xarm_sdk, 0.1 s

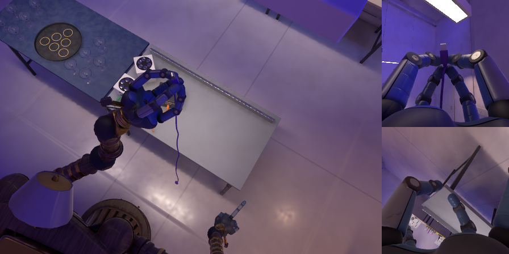R 406 -757 938, 48 -31 -82, 36 92 -14, 24, tips 0 -22 178, 146 0 158, 0 22 179, -146 0 158. L 496 -343 2208, 44 -60 67, -85 -3 52, 13, tips 0 20 177, 19 -4 177, -1 -13 174, -13 0 173. Base. Camera 158 -482 2877, 35 9 -93, 37 -93 5
right.set_servo_cartesian([405.5, -757.1, 937.5, -170.1, 33.5, 164.2])
right.set_gripper_position(104)
right.move_thumb(0.0, -21.8, 178.4)
right.move_index(145.8, -0.1, 157.7)
right.move_middle(-0.5, 21.6, 178.9)
right.move_ring(-145.9, 0.0, 157.7)
left.set_servo_cartesian([496.5, -343.3, 2207.6, 38.0, -31.7, 70.0])
left.set_gripper_position(56)
left.move_thumb(0.0, 19.6, 176.9)
left.move_index(19.4, -4.3, 177.0)
left.move_middle(-1.4, -13.0, 173.6)
left.move_ring(-12.5, 0.4, 173.1)
base.move(0.0, 0.0, 0.0)

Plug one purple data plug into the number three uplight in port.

right.set_servo_cartesian([405.5, -757.2, 937.4, -170.1, 33.5, 164.2])
right.move_thumb(0.0, -21.5, 178.5)
right.move_index(145.2, -0.1, 158.3)
right.move_middle(-0.5, 21.5, 178.8)
right.move_ring(-145.6, 0.0, 157.9)
left.set_servo_cartesian([496.7, -343.3, 2207.8, 38.0, -31.7, 69.9])
left.set_gripper_position(3)
left.move_thumb(0.0, 13.6, 173.5)
left.move_index(9.1, -0.3, 171.5)
left.move_middle(-0.1, -9.2, 171.3)
left.move_ring(-9.8, 0.0, 171.7)
